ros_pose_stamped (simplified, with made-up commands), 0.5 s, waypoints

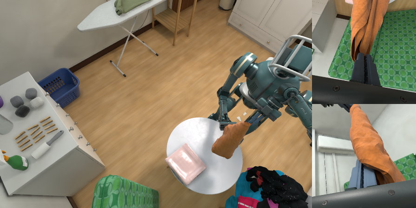R 477 30 1086, 54 39 74, 69 -72 -13, 2. L 506 52 1316, 67 -5 -74, 8 100 0, 3. Base. Camera 1094 -39 2134, -34 -33 -88, -73 68 2
right_pose: {position: {x: 0.4769, y: 0.0301, z: 1.0861}, orientation: {x: -0.349, y: -0.077, z: -0.858, w: 0.369}}
right_gripper: {position: 0.0024}
left_pose: {position: {x: 0.5061, y: 0.0516, z: 1.3157}, orientation: {x: 0.036, y: 0.932, z: -0.012, w: 0.361}}
left_gripper: {position: 0.0034}
base: {forward: 0.0000, left: 0.0000, turn_left: 0.000}

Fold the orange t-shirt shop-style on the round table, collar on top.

right_pose: {position: {x: 0.4657, y: 0.0137, z: 1.0968}, orientation: {x: -0.401, y: -0.048, z: -0.772, w: 0.491}}
right_gripper: {position: 0.0000}
left_pose: {position: {x: 0.5058, y: 0.0640, z: 1.3097}, orientation: {x: 0.131, y: 0.926, z: -0.044, w: 0.350}}
left_gripper: {position: 0.0050}
base: {forward: -0.0002, left: -0.0001, turn_left: 0.000}
